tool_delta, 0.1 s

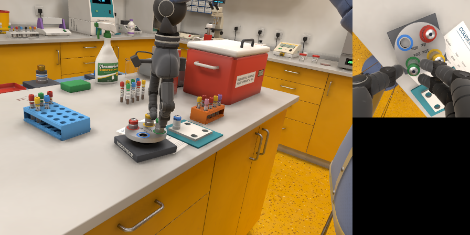R -11 277 722, 1 100 0, -24 0 97, 27, tips 0 -26 176, 15 24 178, -15 24 178. Base. Camera 380, 4 36 93, 99 -10 0

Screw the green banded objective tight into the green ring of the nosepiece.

R499500506500500464501t500500500i500500500m500500500 B500500500
